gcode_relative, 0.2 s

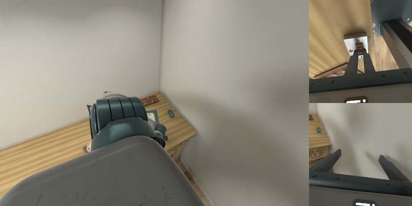R 529 -142 641, 60 57 -57, 79 -52 31, 128. L 127 363 42, -45 1 -89, -2 -100 0, 16. Base. Head 66 46. Camera 86 74 849, 28 64 -72, 91 -41 0

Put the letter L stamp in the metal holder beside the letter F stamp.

T1 G91 G1 X0.3 Y0.0 Z-0.1
T2 G91 G1 X0.0 Y0.0 Z0.0 A-0.1 B0.2 C0.0 S29.1
